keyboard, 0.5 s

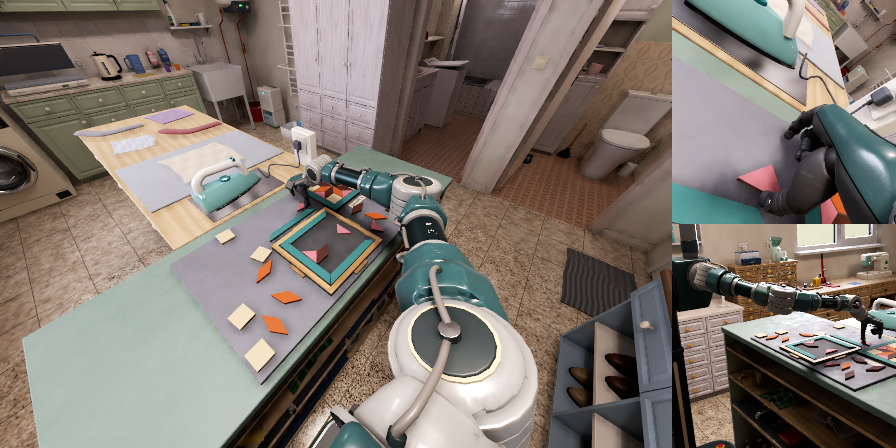R -143 538 691, -7 99 9, -66 -12 74, 48, tips 16 4 124, 15 89 124, 6 44 74, -10 40 66, -21 39 60. Base. Head -48 44. Camera 574, 0 70 72, 100 0 0

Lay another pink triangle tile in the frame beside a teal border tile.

> a22 w11 x1
